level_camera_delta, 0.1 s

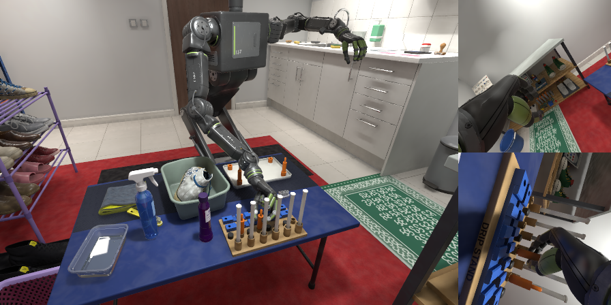R 103 561 587, -35 50 -79, 92 0 -40, 13, tips 15 33 125, 24 61 126, 7 60 125, -10 40 60, -21 40 55. L 584 132 1189, 11 92 -37, -24 39 89, 30, tips 15 -24 124, 21 -69 126, 4 -70 125, -13 -71 121, -27 -72 110. Base. Camera 631, 0 47 88, 100 0 0

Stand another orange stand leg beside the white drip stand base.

R500495500500500500487t500507498i499496499m499498499r500500498l500501498 L500500500500500500501t500500500i500500500m500500500l500500500 B500500500
